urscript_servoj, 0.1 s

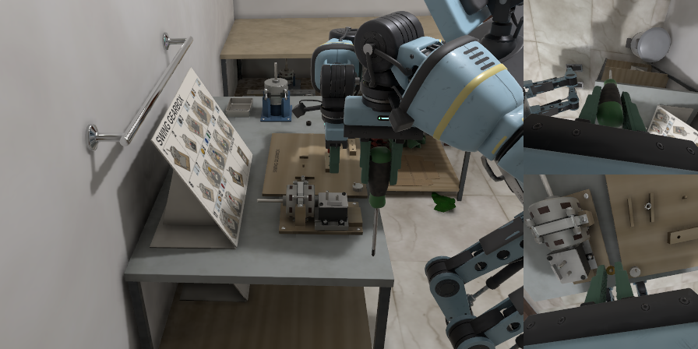R joints 128 18 -86 103 -86 95 89, 464 -23 104, 0 0 -100, -6 -100 0, 14. L joints 161 62 -94 104 115 -114 127, 440 349 299, -1 0 -100, 99 -16 -1, 31. Torso joints 291. Base. Camera 596 1053 721, 3 -86 -51, -100 -2 -3
servoj([2.2266, 0.3089, -1.4964, 1.7896, -1.4981, 1.6521, 1.5464]) # right
rq_move(222) # right
servoj([2.8182, 1.0756, -1.6446, 1.8067, 2.0149, -1.9843, 2.2242]) # left
rq_move(183) # left
set_torso([0.291])
set_base([0.000, 0.000, 0.0000])

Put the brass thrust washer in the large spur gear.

servoj([2.2352, 0.1669, -1.4915, 1.6695, -1.5015, 1.6527, 1.5681]) # right
rq_move(233) # right
servoj([2.8189, 1.0756, -1.6442, 1.8064, 2.0158, -1.9844, 2.2246]) # left
rq_move(255) # left
